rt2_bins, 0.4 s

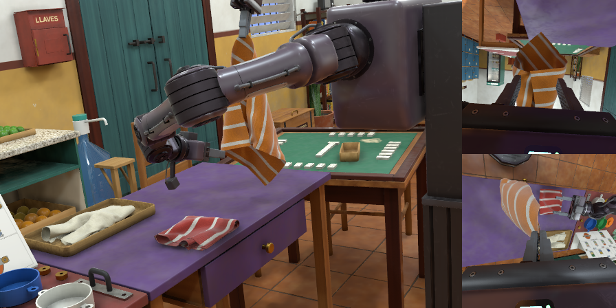R 471 -55 1296, 0 35 -94, -22 91 34, 2. L 472 148 1005, 0 -94 -34, 100 0 1, 59. Base. Camera -427 1213 1341, 60 -77 -24, -80 -59 -11

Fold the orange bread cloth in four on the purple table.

0 130 125 127 155 155 126 255 128 128 128 128 128 128 119 128 128 128
